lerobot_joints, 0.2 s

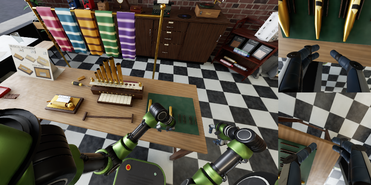R joints 40 -6 129 35 -98 125, 393 -407 71, 5 -8 -100, -90 -43 -1, 39, tips 0 -29 145, 12 28 146, -12 27 146. L joints -40 6 114 28 -91 140, 381 -99 57, -1 1 -100, 3 -100 -1, 27, tips 0 23 145, 12 -22 147, -12 -21 147. Torso joints 551. Base. Head 11 52. Camera 106 13 770, 61 12 -79, 20 -98 0
{"right_j1.pos": 40.1, "right_j2.pos": -5.6, "right_j3.pos": 129.0, "right_j4.pos": 34.8, "right_j5.pos": -97.6, "right_j6.pos": 125.4, "right_grip.pos": 31, "right_thumb_x.pos": 0.0, "right_thumb_y.pos": -29.0, "right_thumb_z.pos": 145.1, "right_index_x.pos": 11.5, "right_index_y.pos": 27.7, "right_index_z.pos": 146.4, "right_middle_x.pos": -11.5, "right_middle_y.pos": 27.3, "right_middle_z.pos": 146.4, "left_j1.pos": -40.0, "left_j2.pos": 5.5, "left_j3.pos": 114.4, "left_j4.pos": 28.4, "left_j5.pos": -90.9, "left_j6.pos": 140.0, "left_grip.pos": 22, "left_thumb_x.pos": 0.0, "left_thumb_y.pos": 23.0, "left_thumb_z.pos": 145.5, "left_index_x.pos": 11.5, "left_index_y.pos": -21.5, "left_index_z.pos": 146.9, "left_middle_x.pos": -11.5, "left_middle_y.pos": -21.4, "left_middle_z.pos": 147.1, "t1.pos": 550.9, "forward.pos": 0.0, "left.pos": 0.0, "turn_left.pos": 0.0, "pan.pos": 11.5, "tilt.pos": 51.7}

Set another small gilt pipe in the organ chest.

{"right_j1.pos": 40.1, "right_j2.pos": -5.6, "right_j3.pos": 129.0, "right_j4.pos": 34.8, "right_j5.pos": -97.6, "right_j6.pos": 125.4, "right_grip.pos": 31, "right_thumb_x.pos": 0.0, "right_thumb_y.pos": -29.1, "right_thumb_z.pos": 145.0, "right_index_x.pos": 11.5, "right_index_y.pos": 27.5, "right_index_z.pos": 146.3, "right_middle_x.pos": -11.5, "right_middle_y.pos": 27.3, "right_middle_z.pos": 146.0, "left_j1.pos": -39.5, "left_j2.pos": 4.0, "left_j3.pos": 113.0, "left_j4.pos": 29.0, "left_j5.pos": -88.2, "left_j6.pos": 138.2, "left_grip.pos": 22, "left_thumb_x.pos": 0.0, "left_thumb_y.pos": 23.3, "left_thumb_z.pos": 145.0, "left_index_x.pos": 11.5, "left_index_y.pos": -21.4, "left_index_z.pos": 146.9, "left_middle_x.pos": -11.5, "left_middle_y.pos": -22.1, "left_middle_z.pos": 147.3, "t1.pos": 550.9, "forward.pos": 0.0, "left.pos": 0.1, "turn_left.pos": 0.0, "pan.pos": 11.5, "tilt.pos": 51.7}
